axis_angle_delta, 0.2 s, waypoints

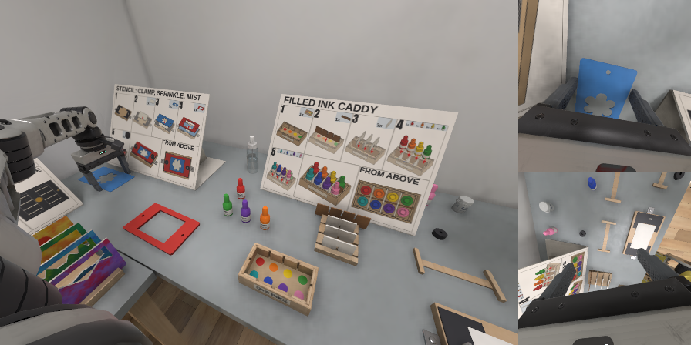R 493 -240 266, 0 0 -100, -89 -46 0, 110. L 322 723 12, 0 0 -100, -99 -11 0, 92. Base. Head 29 35. Camera 117 42 397, 72 39 -58, 48 -88 0

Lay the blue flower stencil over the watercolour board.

right position: 0.0 0.0 0.0
left position: 0.0 0.0 -0.2; rotation: -0.74 0.64 -0.22 0.2; gripper: 5.2
base: 0.0 0.0 0.0
